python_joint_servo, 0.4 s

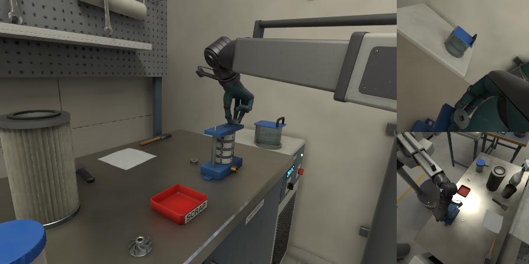R joints 16 96 230 -35 -87 75, 739 -300 162, -1 1 -100, -3 -100 -1, 20, tips 17 30 121, 23 64 122, 6 65 122, -9 30 75, -17 31 66. Torso joints 694. Base. Camera 330 340 319, 64 -72 -26, -74 -67 4
arm.servo_j([0.273, 1.668, 0.230, -0.618, -1.516, 1.311])
arm.gripper.move(0.020)
arm.move_thumb(0.017, 0.030, 0.121)
arm.move_index(0.023, 0.064, 0.122)
arm.move_middle(0.006, 0.065, 0.122)
arm.move_ring(-0.009, 0.030, 0.075)
arm.move_little(-0.017, 0.031, 0.066)
torso.move(0.694)
base.move(0.000, 0.000, 0.000)

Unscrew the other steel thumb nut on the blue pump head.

arm.servo_j([0.387, 1.677, 0.166, -0.202, -1.072, 0.348])
arm.gripper.move(0.004)
arm.move_thumb(0.017, 0.050, 0.114)
arm.move_index(0.022, 0.055, 0.120)
arm.move_middle(0.005, 0.054, 0.118)
arm.move_ring(-0.009, 0.029, 0.069)
arm.move_little(-0.016, 0.030, 0.060)
